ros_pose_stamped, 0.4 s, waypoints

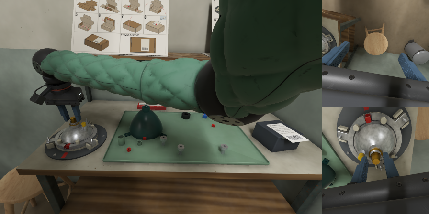R 738 107 104, 14 0 -99, -2 100 0, 33. L 572 438 296, 0 0 -100, 0 100 0, 110. Base. Camera 256 -224 401, 90 -1 -44, 1 -100 3
right_pose: {position: {x: 0.7385, y: 0.1068, z: 0.1038}, orientation: {x: -0.008, y: 0.998, z: 0.000, w: 0.070}}
right_gripper: {position: 0.0335}
left_pose: {position: {x: 0.5716, y: 0.4384, z: 0.2957}, orientation: {x: -0.001, y: -1.000, z: 0.001, w: 0.001}}
left_gripper: {position: 0.1100}
base: {forward: 0.0000, left: 0.0000, turn_left: 0.000}

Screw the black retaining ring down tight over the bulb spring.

right_pose: {position: {x: 0.7693, y: 0.0271, z: 0.1438}, orientation: {x: -0.069, y: 0.987, z: 0.001, w: 0.142}}
right_gripper: {position: 0.0575}
left_pose: {position: {x: 0.5714, y: 0.4382, z: 0.2957}, orientation: {x: -0.001, y: -1.000, z: 0.000, w: 0.001}}
base: {forward: -0.0004, left: -0.0004, turn_left: 0.000}
